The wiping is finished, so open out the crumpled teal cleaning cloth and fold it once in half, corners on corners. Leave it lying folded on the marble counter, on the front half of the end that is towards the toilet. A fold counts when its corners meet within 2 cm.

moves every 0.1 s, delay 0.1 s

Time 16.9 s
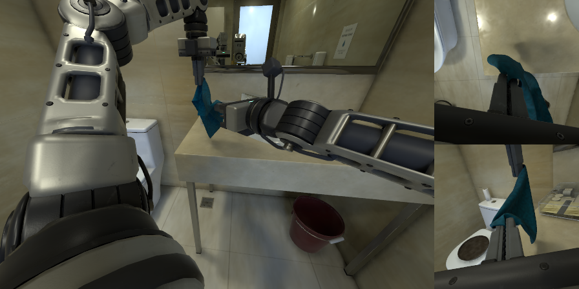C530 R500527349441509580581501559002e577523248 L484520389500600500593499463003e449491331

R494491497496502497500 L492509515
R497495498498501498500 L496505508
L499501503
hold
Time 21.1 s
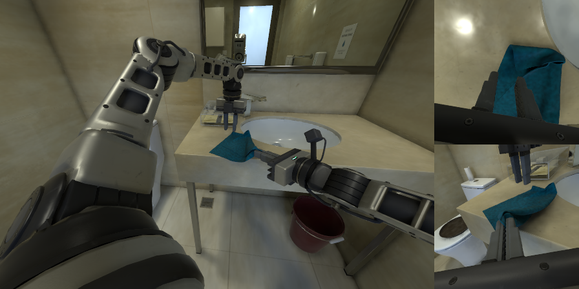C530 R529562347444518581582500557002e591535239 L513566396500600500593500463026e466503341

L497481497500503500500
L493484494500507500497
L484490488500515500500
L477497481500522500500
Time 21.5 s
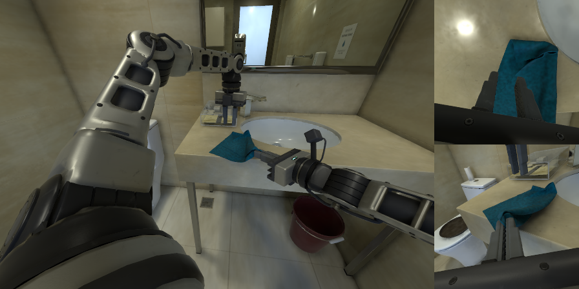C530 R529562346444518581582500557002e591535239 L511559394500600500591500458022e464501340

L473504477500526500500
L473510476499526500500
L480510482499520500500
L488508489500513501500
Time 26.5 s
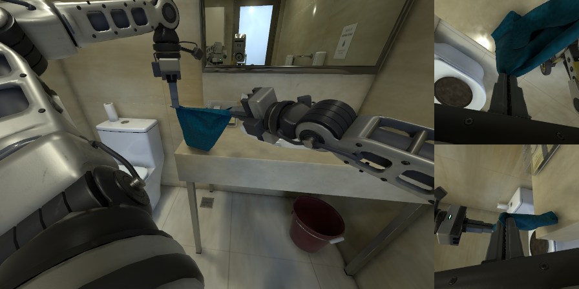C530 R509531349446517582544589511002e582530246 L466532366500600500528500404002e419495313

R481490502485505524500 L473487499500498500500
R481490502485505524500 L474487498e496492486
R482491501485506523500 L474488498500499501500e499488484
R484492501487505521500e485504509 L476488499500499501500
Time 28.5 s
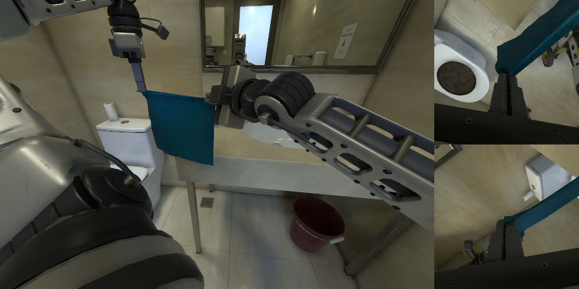C530 R494522350447517583479592468002e569536254 L445521364500600500531500405002e416492303

hold
hold
hold
hold
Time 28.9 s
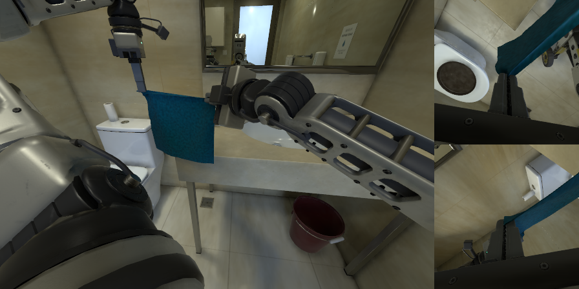C530 R494522350447517583479592468002e569536254 L445521364500600500531500405002e416492303

hold
hold
hold
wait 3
R503503500 L501505501
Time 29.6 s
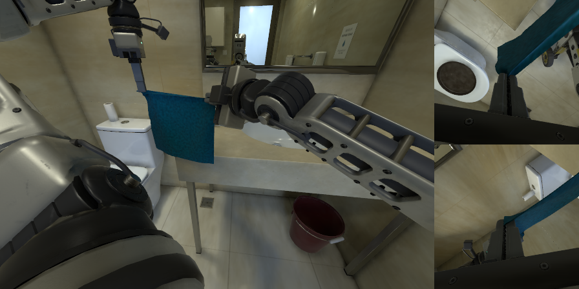C530 R494522350447517583479592468002e569536254 L445521364500600500531500405002e416492303

R504506501 L502511503500501500500
R505510503 L505519507501502500500
R507512505501501498500 L509523512501504501500
R510510508503501497500 L516519521503508501500
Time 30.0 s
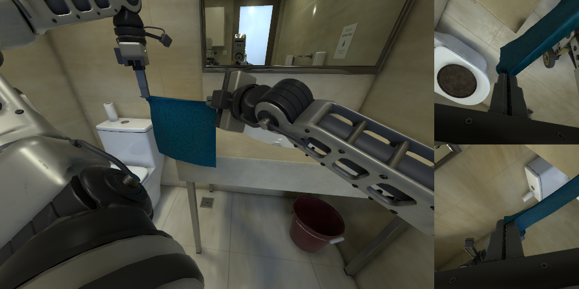C530 R494525351447517583480593468002e570537254 L446527366500600501529500404002e415494304

R513507511504501496500 L522512529504512501500
R514503512505501495500 L526506535506515501500e519500526
R514501513505501495500 L530503539507516501500e524498527
R516500513506501495500 L533501538507517501500e526498526
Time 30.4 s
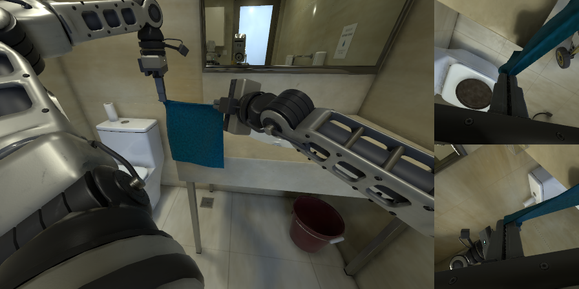C530 R499528355449515585485595474002e570538254 L456531379499600507511507401002e419496314

R517500513506502495500 L535502536508516501500e528497523
R518500513506502495500 L537501535509516502500e530495519
R518500513506502495500 L539500534509516502500e532495518
R520500513506503495500 L540501532509515502500e532495516
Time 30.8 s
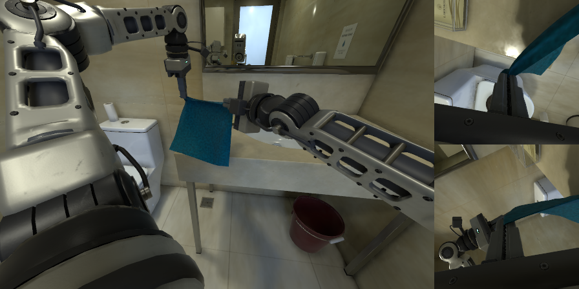C530 R507528361452511587491598483002e571536253 L470532394499598518487518402002e432494324

R521501513505503495500 L540502529508513502500e533496513
R523501514505503495500 L540502526508511501500e533497512
R524502514505504495500 L539502523508509501500
R523502513504504494500 L535503520508507501500
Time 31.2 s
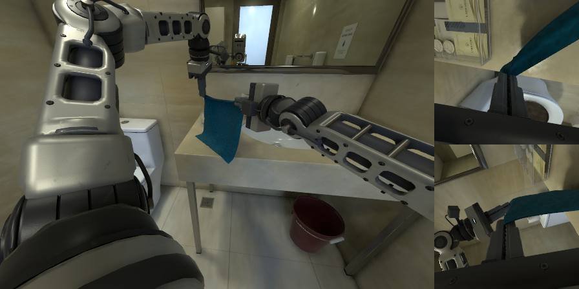C530 R514528366456508590497599490002e571534253 L484532405500596527471526408002e446492330

R522502512504504495500 L531503517507506501500
R517502509503503496500 L522502513505504500500
R511502506502502497500 L514502507503502500500
L506501503502500500500
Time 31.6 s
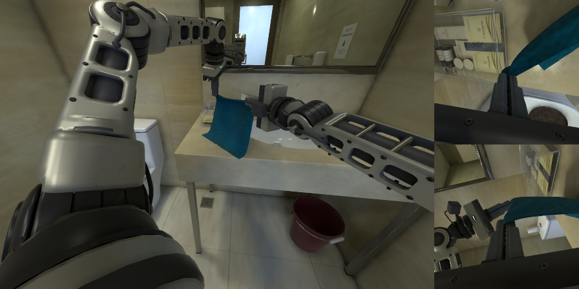C530 R524529371462506592504600496002e570531253 L497534413501593536463534414002e457492334

R501500501
hold
L500500500
hold
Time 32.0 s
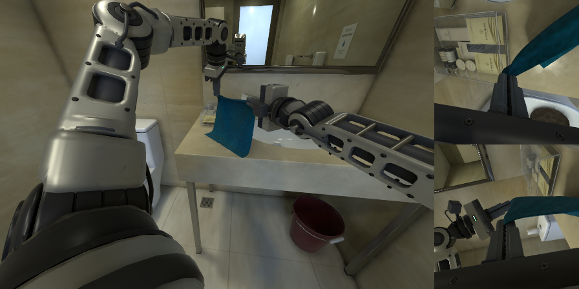C530 R525529372462505593505600496002e570530253 L498534413501593537463535414002e458492334

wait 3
R505505502e500499499 L503504501500499499500
R512510505e500505500 L507508502499497498500e501503501
R520515508501502499500e500525501 L512514504498494498500e513504505
R526520509501502499500e496539502 L515517505498492497500e519505505
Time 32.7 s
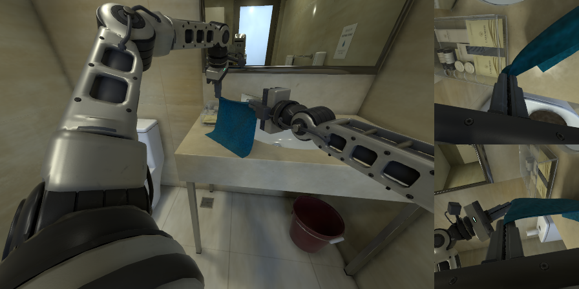C530 R528532373463505593505600496002e570531254 L500536414501593537466535413002e458493334

R528525510500503498500e492537502 L516520505498492497500e519508506
R526524509500503497500e492523502 L516521504497493497500
R518524506499502497500e494513501 L511522502496494498500
R508524501498500497500 L505523499495496499500
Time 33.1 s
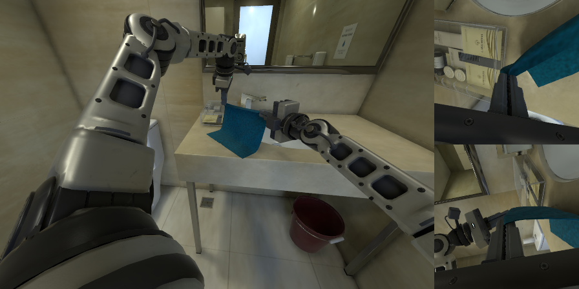C530 R539542377467506594507600496002e568545254 L507545416501595532478532408002e466496337

R494525494496497496500 L493523493492497500500
R483528488495494496500 L483525488489497500500
R477529485495492496500 L479526485488497499500
R476529485495492497500 L478526484488496500500
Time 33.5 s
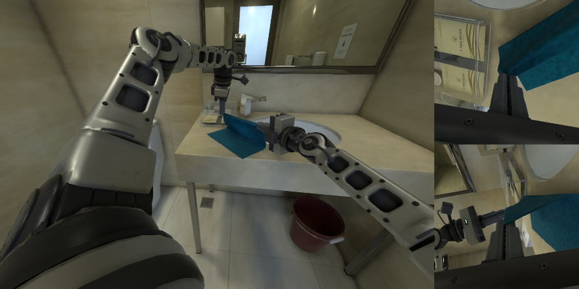C530 R535553374462513591513599491002e569549253 L503555412500598520483520403002e466500340

R478527485496492497500 L479525484489497500500
R481525486497493498500 L481524486489497500500
R485520489498494499500 L485519489491498500500
R490513493 L490514492494499500500
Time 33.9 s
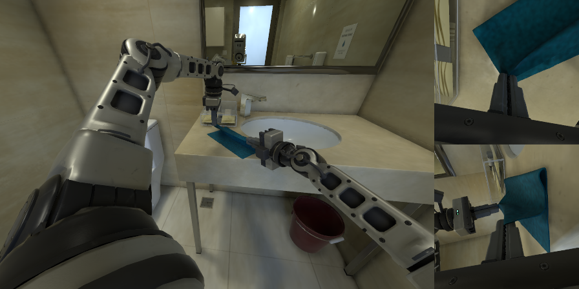C530 R527564369454519587517598487002e571554251 L496565407500600506487506401002e459504341

R495506496499498499500 L495507496497499500500
R498503499 L498502499
hold
R500500500
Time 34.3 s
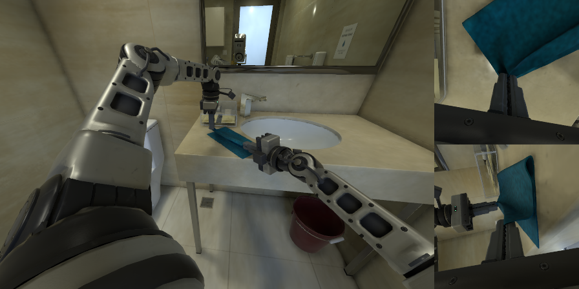C530 R524567367451521584518597487002e570556250 L493569404500600500489500401002e458506342

L500500500
R500500500500500500500
hold
R499501499 L499502499500501500500
R497503497 L499505498500502500500
R495505495 L498509497500502500500
R493507493 L497512497500503500500
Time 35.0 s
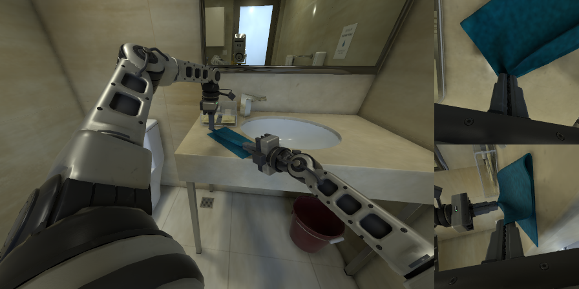C530 R524568366451521584518597487002e571557250 L493569404500600500488500401002e457506342

R494507494 L497512497
R496505497 L499511498500501500500
R499503499 L500508499
R500502499 L500506500
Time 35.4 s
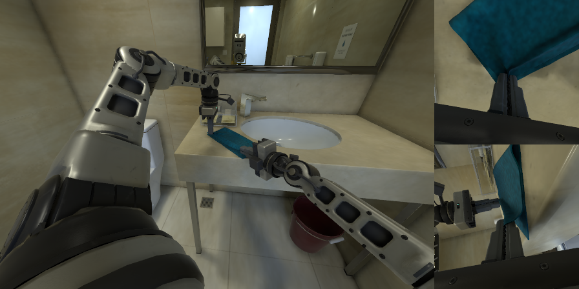C530 R521570364451521585518597487002e572556249 L492574403500600500485500401002e455508342

R500501500 L500503500
R500501500500500500511 L500502500500501500524
hold
hold
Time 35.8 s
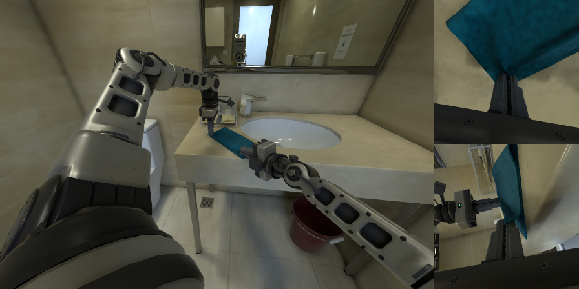C530 R521571364451521584518597487005e572557249 L492575403500600500484500401011e455508342

hold
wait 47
R500501499
R500501497
R501500494
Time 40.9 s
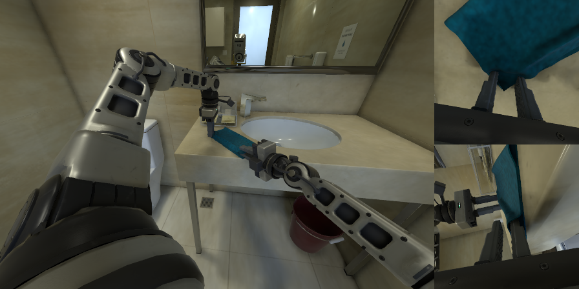C530 R521571363451521584518597487013e573557249 L492575403500600500484500401026e455508342

R501499490
R500499489
R500499488500500500503
R499497484500499500500e513453499 L500499500
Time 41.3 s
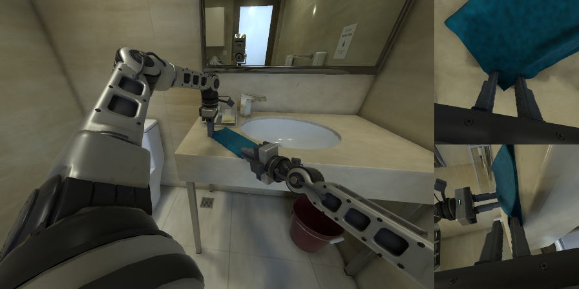C530 R522571360451521585518597487013e577552248 L492575403500600500484500401026e455508342

R503495478500499500511e512441497 L500495500e500499500
R511491474 L500487500500499500500e503493498
R518484471499501500513 L501479499500497500515
R520478469 L504478496500491500500
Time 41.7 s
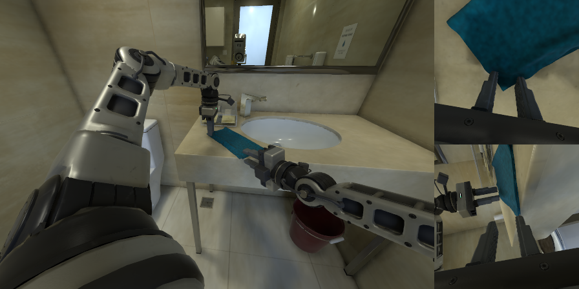C530 R524568351450520584518598487027e583532245 L492573403500600500484500401026e455507342

R520476469500500500514 L506484494500482500525
R521476469 L509489491500475500500
R521474468500499500506 L512491489500471500517
R518476472 L512492489500469500500
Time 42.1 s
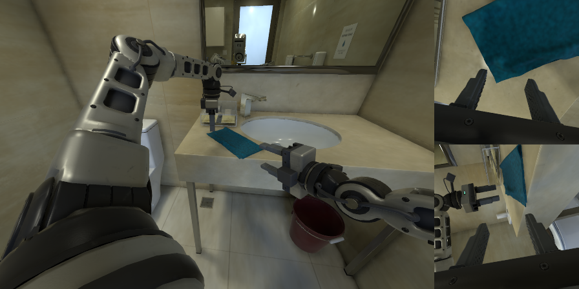C530 R533559338451521585517598486054e592518234 L494566400500600500508500400056e456503340

R513483479 L512492489499468500507
R507490488 L510494491499473500500
L507495493500480500500e506490495
L504497496500488500500
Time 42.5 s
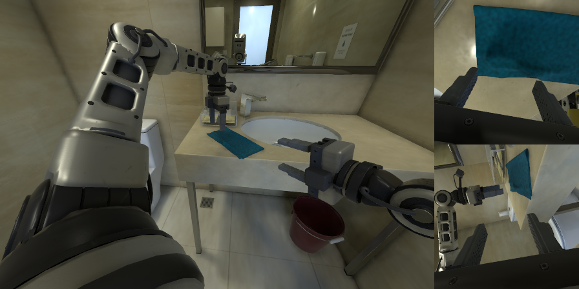C530 R539551329451521584518597486060e599514223 L499562396500600500550500413080e458499338

hold
R500500500
hold
hold
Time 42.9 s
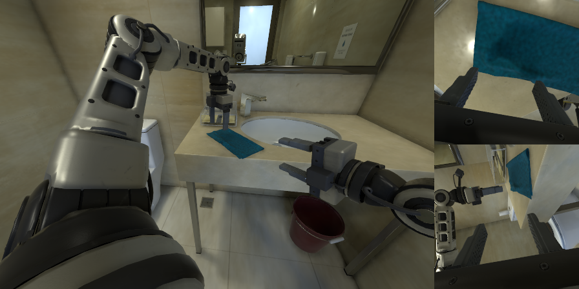C530 R539551328450521584518597486060e599515223 L500561395500600500559500419080e459497337

L500504500
L500510500
L500518500
L500525500
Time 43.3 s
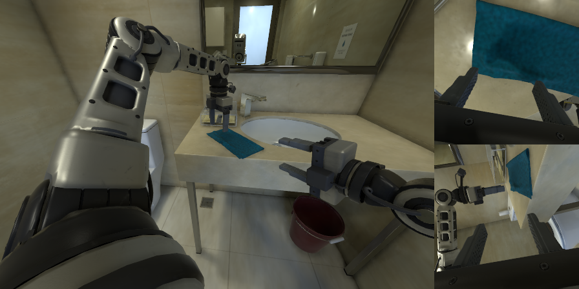C530 R539551328450521584518597486060e599515223 L500563395500600500559500419080e459497337

L500525500
L500521500
L500515500
L500510500
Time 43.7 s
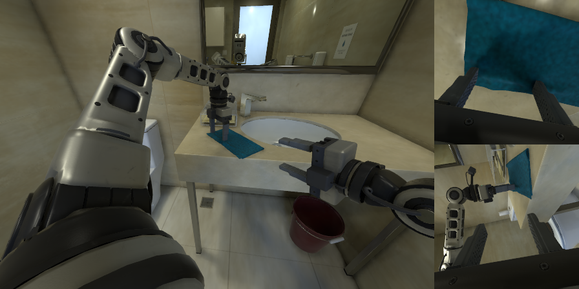C530 R539551328450521584518597486060e599515222 L500573395500600500559500419080e458501339

L499505500
L497503500
L495503502
L492503503
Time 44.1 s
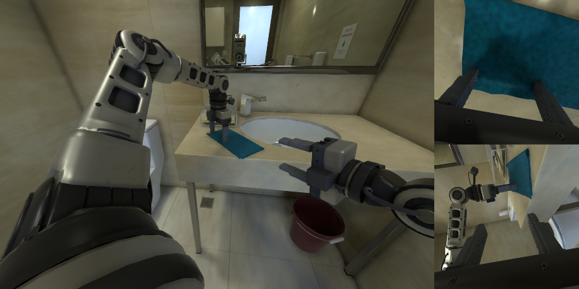C530 R539551328450521584518597486060e599515223 L500575395500600500558500419080e458501340

L491503503
L492503502
L494503501
hold
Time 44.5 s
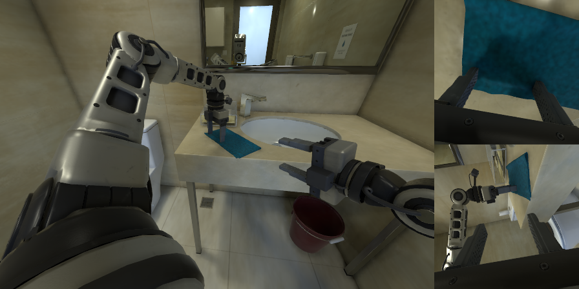C530 R539551328450521584518597486060e599515223 L497575396500600500558500419080e456502340

hold
L498503500
L496503501
L493503502
L488503503
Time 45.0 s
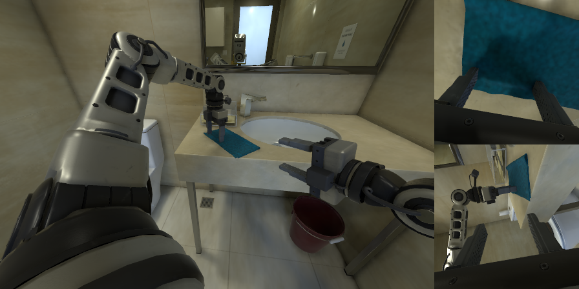C530 R539551328450521584518598486060e599515223 L496575396500600500558500419080e456502340

L484503504
L482503505
L482503506
L483503506
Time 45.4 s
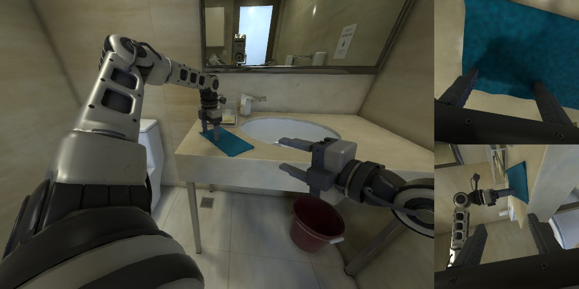C530 R539551328450521584518597486060e599515223 L491575398500600500558500419080e452503339

L483503505e494501499
L483503505
L484503505
L487503504
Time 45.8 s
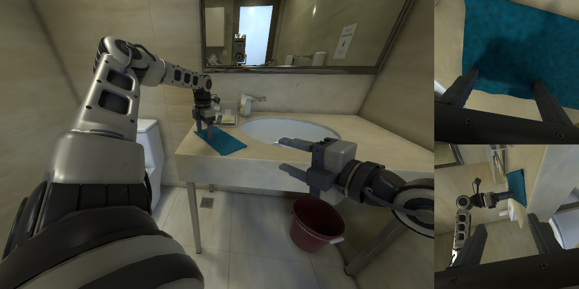C530 R539551328450521584518598486060e599515223 L484575400500600500558500419080e450504339

L490503503
hold
hold
hold
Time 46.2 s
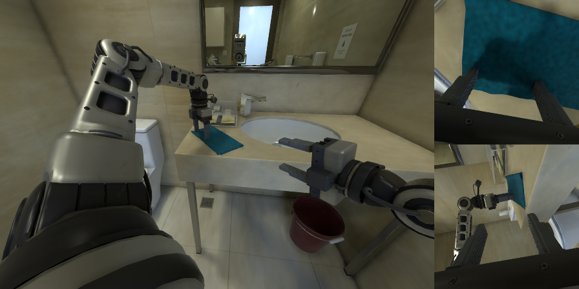C530 R539551328450521584518598486060e599515223 L481575401500600500558500419080e448505339

L498499500
L498493500
L499485500
L500478499
L499472496
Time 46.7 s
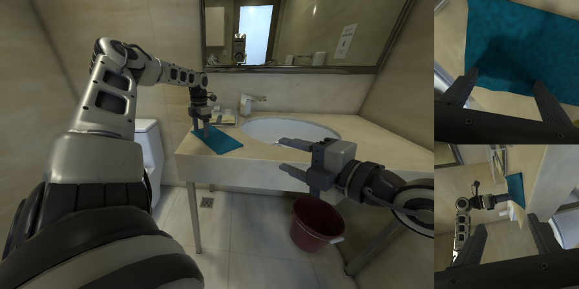C530 R539551328450521584518597486060e599515223 L481572401500600500559500419080e448504338

L498468493
L496464487e492483487
L495460481e489480483
L494457478
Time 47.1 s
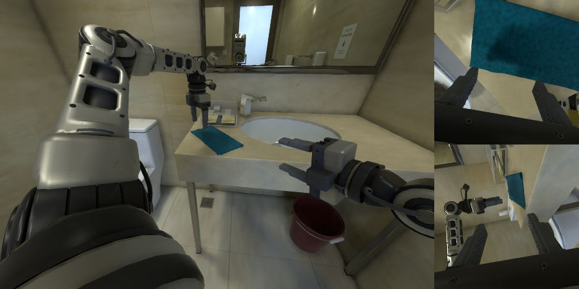C530 R539551328450521584518597486060e599515222 L480559398500600500559500419080e445499335

L494458479
L494460480
L495462481
L496470484
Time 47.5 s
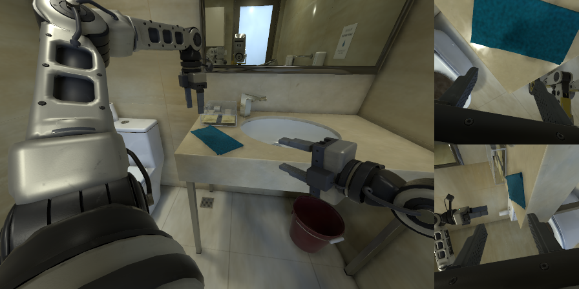C530 R539551328450521584518597486060e599515223 L478543390500600500558500419080e440492327

L497480489e499490490
L499491495
hold
L500500500
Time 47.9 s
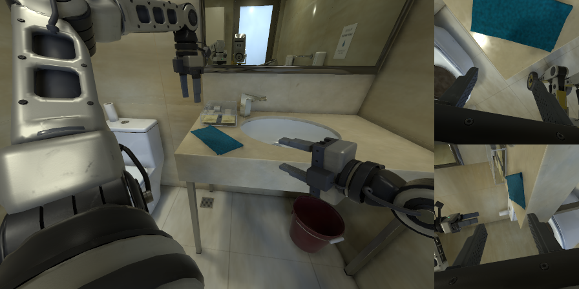C530 R539551328450521584518597486060e599515223 L476531384500600500559500419080e439488323

hold
L500500500
hold
hold
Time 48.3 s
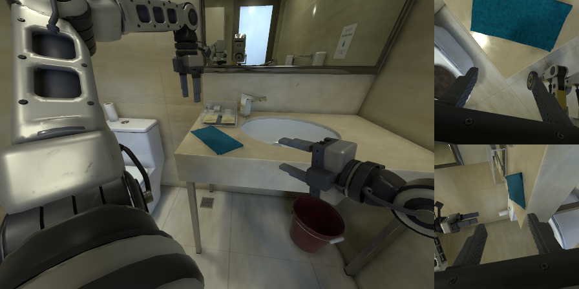C530 R539551328450521584518597486060e599515223 L476531384500600500559500419080e439488323

hold
hold
hold
hold
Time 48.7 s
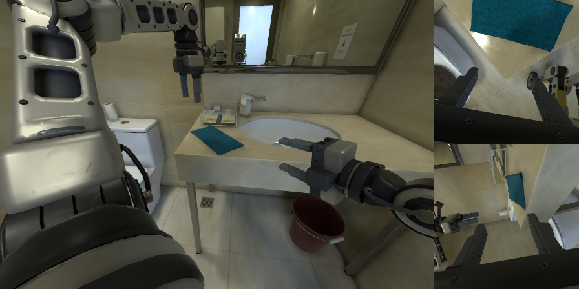C530 R539551328450521584518597486060e599515223 L476531384500600500559500419080e439488323

hold
hold
hold
hold
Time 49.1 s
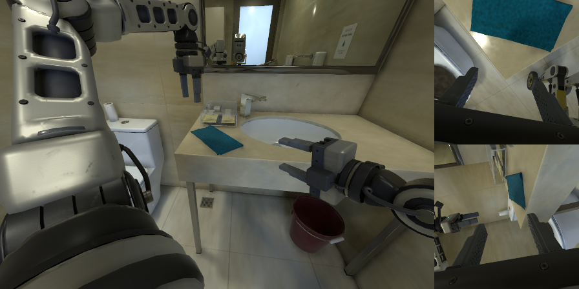C530 R539551328450521584518597486060e599515223 L476532384500600500559500419080e439488323

done
